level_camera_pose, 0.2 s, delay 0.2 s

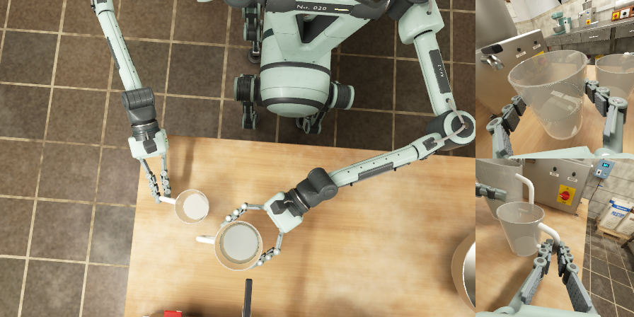R -191 907 21, 17 38 -91, -98 1 -19, 11. L 2 870 -98, -78 24 -58, -59 6 81, 100. Camera 969, 0 99 12, 100 0 0
R452727255517538409402501481011 L500717226422524442441506581100

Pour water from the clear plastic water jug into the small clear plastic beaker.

R452727255517539409402500482000 L502710232437522425431528566091
